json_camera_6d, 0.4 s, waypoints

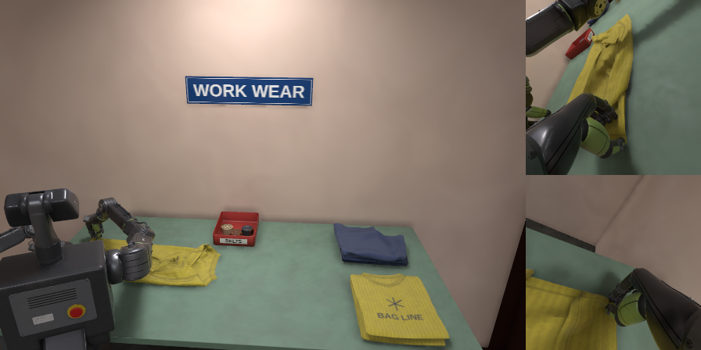R -796 301 1823, -1 92 39, -87 -20 44, 0, tips 14 36 124, 21 50 125, 6 49 125, -13 47 122, -28 49 109. L -827 393 1625, -1 93 38, -94 12 -32, 35, tips 15 -22 125, 21 -71 125, 4 -72 125, -13 -73 121, -28 -75 109. Base. Camera 994, 0 -93 -37
{"right": {"position": [-0.796, 0.301, 1.823], "rotation": [-0.486, 0.331, -0.809, -0.874, -0.197, 0.444], "gripper": 0.000, "thumb": [0.014, 0.036, 0.124], "index": [0.021, 0.050, 0.125], "middle": [0.006, 0.049, 0.125], "ring": [-0.013, 0.047, 0.122], "little": [-0.028, 0.049, 0.109]}, "left": {"position": [-0.827, 0.393, 1.625], "rotation": [0.337, 0.356, -0.871, -0.941, 0.119, -0.315], "gripper": 0.035, "thumb": [0.015, -0.022, 0.125], "index": [0.021, -0.071, 0.125], "middle": [0.004, -0.072, 0.125], "ring": [-0.013, -0.073, 0.121], "little": [-0.028, -0.075, 0.109]}, "base": [0.000, 0.000, 0.000]}

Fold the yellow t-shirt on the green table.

{"right": {"position": [-0.796, 0.301, 1.823], "rotation": [-0.486, 0.331, -0.809, -0.874, -0.197, 0.445], "gripper": 0.000, "thumb": [0.019, 0.067, 0.110], "index": [0.019, 0.032, 0.117], "middle": [0.005, 0.040, 0.120], "ring": [-0.013, 0.048, 0.122], "little": [-0.028, 0.050, 0.109]}, "left": {"position": [-0.828, 0.398, 1.627], "rotation": [0.338, 0.353, -0.873, -0.941, 0.109, -0.320], "gripper": 0.021, "thumb": [0.015, -0.030, 0.125], "index": [0.021, -0.062, 0.126], "middle": [0.004, -0.064, 0.125], "ring": [-0.013, -0.066, 0.121], "little": [-0.028, -0.066, 0.109]}, "base": [0.000, 0.000, 0.000]}
